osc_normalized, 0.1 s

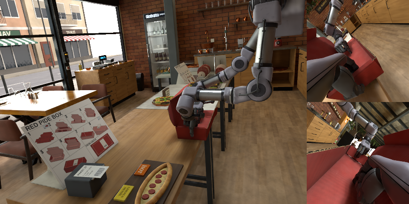R 430 6 813, -4 46 -89, -6 89 46, 0, tips 21 44 80, 21 49 125, 5 43 74, -11 40 66, -27 37 60. L 381 223 837, 8 -3 -100, -15 99 -4, 28, tips 16 -28 123, 23 -71 125, 5 -71 123, -12 -43 55, -28 -40 51. Base. Camera -37 1245 1339, 51 -81 -27, -86 -50 -11

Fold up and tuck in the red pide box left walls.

[0.000, 0.000, 0.000, 0.000, 0.000, 0.000, 1.00, 0.000, 0.000, 0.000, 0.000, 0.000, 0.000, 0.000, 0.000, 0.000, 0.000, 0.000, 0.000, 0.000, 0.000, 0.000, 0.000, 0.000, 0.000, 0.000, 0.000, 0.000, -0.15, 0.000, 0.011, 0.001, 0.001, -0.030, -0.002, 0.000, -0.032, 0.001, 0.003, 0.010, 0.022, 0.000, 0.000, 0.000, 0.000, 0.000, 0.000]
